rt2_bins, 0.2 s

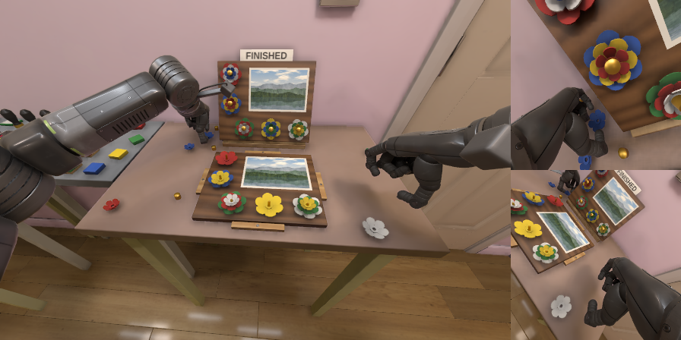R 472 -218 913, 0 0 -100, 93 36 0, 27, tips 16 18 107, 16 76 108, 6 43 75, -10 40 66, -22 39 59. L 720 184 855, 0 0 -100, -99 -16 0, 27, tips 17 -18 106, 16 -76 108, 6 -43 74, -9 -40 66, -21 -39 59. Base. Head 3 26. Camera 241 4 1168, 73 5 -69, 5 -100 -2

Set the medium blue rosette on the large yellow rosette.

0 128 128 128 128 128 128 184 128 128 128 128 128 128 128 128 128 128 128 128 128 128 128 128 128 125 128 128 129 203 128 126 128 128 131 128 128 128 128 128 128 128 128 128 128 128 128 128 128 128
